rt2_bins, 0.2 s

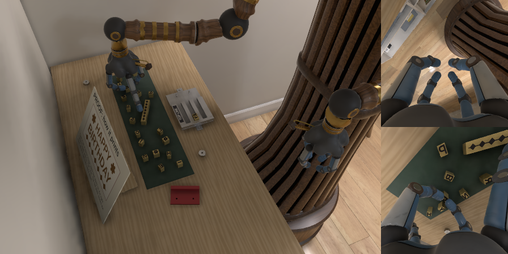R 631 -383 843, 0 0 -100, 100 3 0, 11, tips 0 -15 164, 146 0 158, 0 16 164, -143 0 161. L 177 240 874, 0 0 -100, -1 -100 0, 34, tips 0 27 179, 27 0 179, 0 -27 178, -27 0 179. Base. Camera 826 638 1844, -27 -57 -78, -91 42 0

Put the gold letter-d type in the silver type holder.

0 128 128 128 128 128 128 255 128 135 122 124 128 131 128 121 121 132 128 131 128 128 128 128 128 128 210 128 128 128 128 128 128 128 128 128 128 128 128 128 128 128
